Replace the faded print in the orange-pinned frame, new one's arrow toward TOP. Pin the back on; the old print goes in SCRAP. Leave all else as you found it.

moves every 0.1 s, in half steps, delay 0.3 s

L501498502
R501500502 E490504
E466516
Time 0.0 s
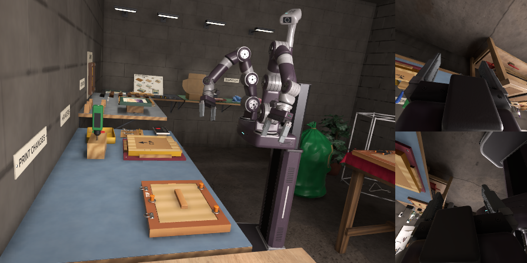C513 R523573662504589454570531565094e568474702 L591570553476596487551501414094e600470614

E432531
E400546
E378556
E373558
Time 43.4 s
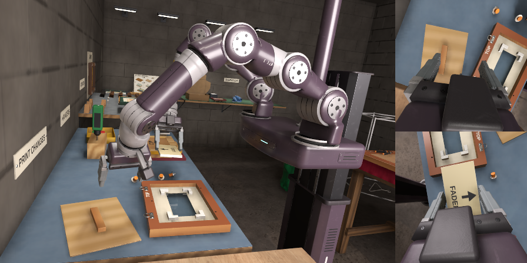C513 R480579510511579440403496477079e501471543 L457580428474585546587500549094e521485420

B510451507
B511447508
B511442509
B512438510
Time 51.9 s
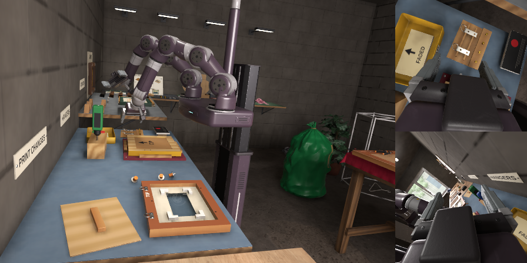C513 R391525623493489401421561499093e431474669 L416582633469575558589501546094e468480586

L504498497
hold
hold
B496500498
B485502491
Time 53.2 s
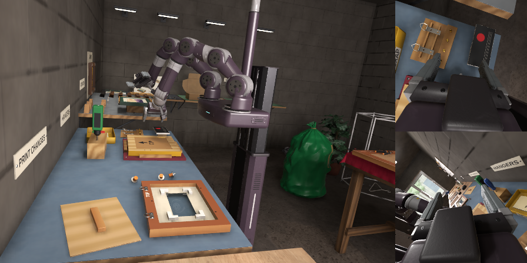C513 R421524644482489402421561507093e461473684 L447581652476575561593501536094e490479597

hold
hold
hold
hold
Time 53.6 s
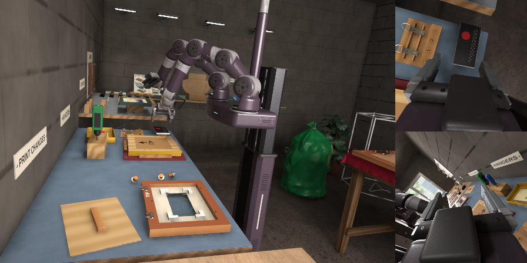C513 R428524649479489403422561510093e474474689 L455582656478575562594501533094e499479602

hold
hold
hold
hold
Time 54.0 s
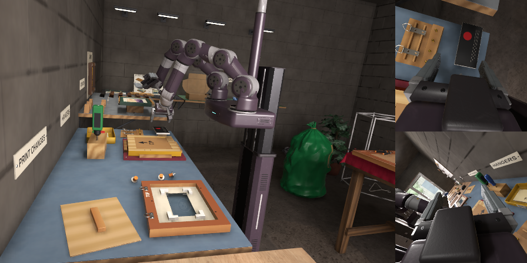C513 R427525649479489403422561510093e473474689 L454582656478575562594501533094e499479602

hold
L509508530498502499500
L515522557494506498500
L511532563494506498500
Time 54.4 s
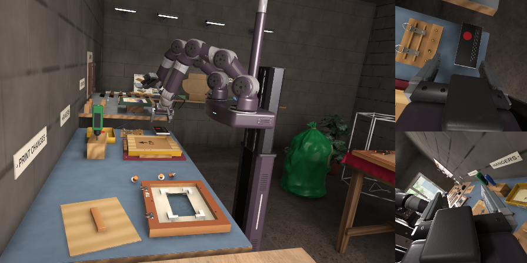C513 R427525649479489403422562510093e473474689 L454582656478575562594501533094e499479602

L505532550
L502520526500502500500
hold
L503498497
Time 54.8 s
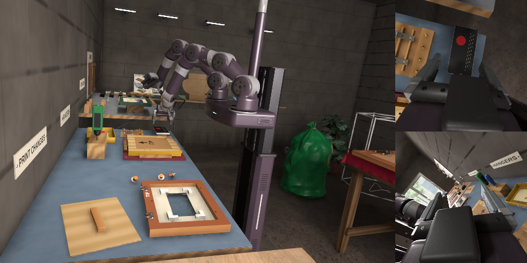C513 R427525649479489403422561510093e473474689 L455587667481578560595500530094e499484608

hold
L503502499
L504520501
L505540504
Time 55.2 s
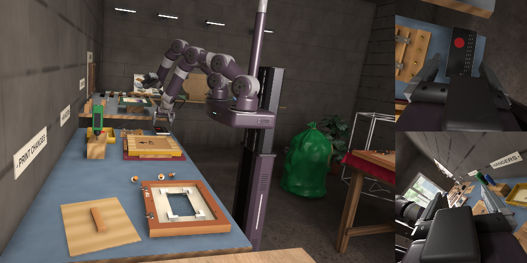C513 R427525649479489403422561510093e473474689 L455589669482578560596500529094e499487610

L506542502
L504534499500502500500
L503528499
L503524499
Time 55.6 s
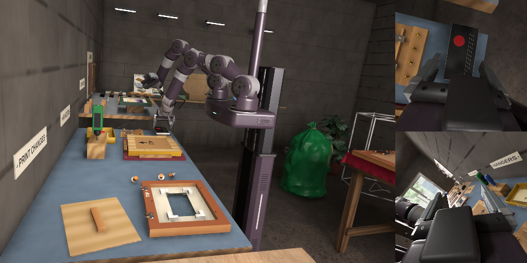C513 R427525649479489403422561510093e473474689 L456595670482578560596500529094e498491611

L503512497
L503502497
hold
L503498499500498500481
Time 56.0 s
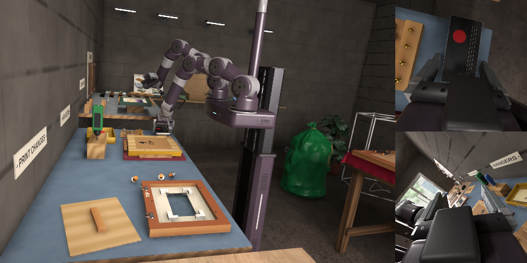C513 R427525649479489403422561510093e473474689 L456601670482578560596500528094e496497612

hold
L503498499500500500500
hold
L503496497
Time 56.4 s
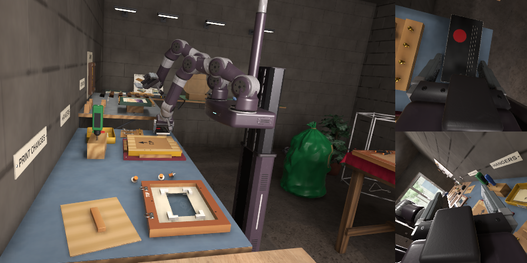C513 R427525649479489403422561510093e473474689 L456601670482578560596500529079e496498612

L502478494500498500495
L500458487503496499500
L503442472509492492500
L508440456518486485500
